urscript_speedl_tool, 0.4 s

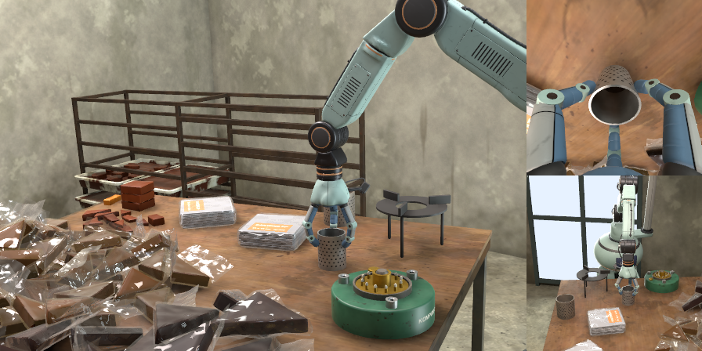R 137 505 1408, 0 100 0, -23 0 -97, 62, tips 0 -38 147, 34 20 146, -34 19 146. Base. Camera 575, -1 24 97, 100 5 0

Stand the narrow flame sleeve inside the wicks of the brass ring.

speedl(in_tool([0.000, 0.000, -0.072, 0.00, 0.00, 0.00]), a=5)
rq_move(172)
set_thumb([0.000, 0.013, -0.005])
set_index([-0.019, -0.013, -0.011])
set_middle([0.016, -0.011, -0.011])
set_base([0.000, 0.000, 0.000])
